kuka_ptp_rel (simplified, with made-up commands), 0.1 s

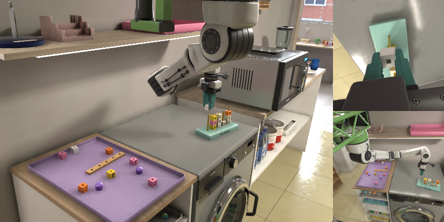R joints 11 57 70 84 -54 -103 -167, 636 -421 164, 0 0 -100, 99 -13 0, 23. Torso joints 579. Base. Camera -83 704 624, 62 -70 -35, -74 -67 3

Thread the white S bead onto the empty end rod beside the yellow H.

PTP_REL {A1 0.60, A2 -0.09, A3 -0.07, A4 -0.89, A5 0.27, A6 0.49, A7 0.19}
GRIP(14.4)
